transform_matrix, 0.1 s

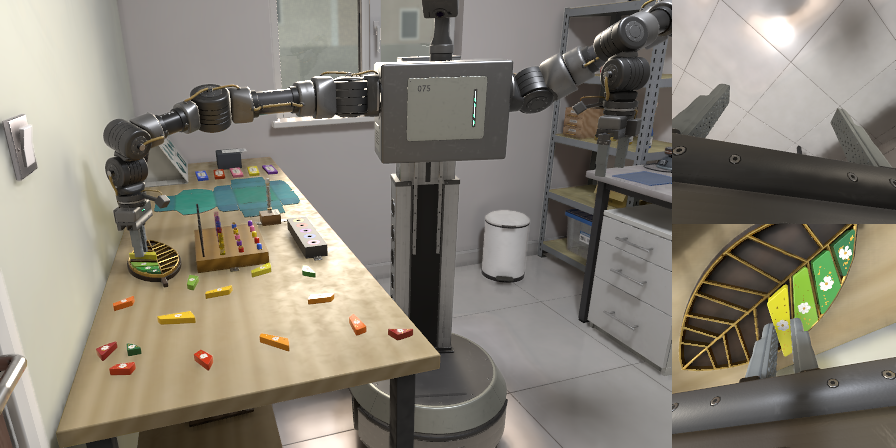R 315 -811 52, 0 0 -100, 100 -4 0, 16. L 383 330 238, 0 0 -100, -66 75 0, 110. Base. Camera 1510 -354 515, -94 3 -33, 4 100 -3
right matrix: 0.039 0.999 -0.005 0.315 0.999 -0.039 0.002 -0.811 0.002 -0.005 -1.000 0.052; gripper: 0.016
left matrix: -0.753 -0.658 0.001 0.383 -0.658 0.753 -0.001 0.330 0.000 -0.002 -1.000 0.238; gripper: 0.110
base: 0.000 0.000 0.000

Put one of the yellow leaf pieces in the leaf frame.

right matrix: 0.038 0.999 -0.006 0.316 0.999 -0.038 0.002 -0.811 0.002 -0.006 -1.000 0.049; gripper: 0.000
left matrix: -0.753 -0.657 0.001 0.384 -0.657 0.753 -0.002 0.330 0.000 -0.002 -1.000 0.238
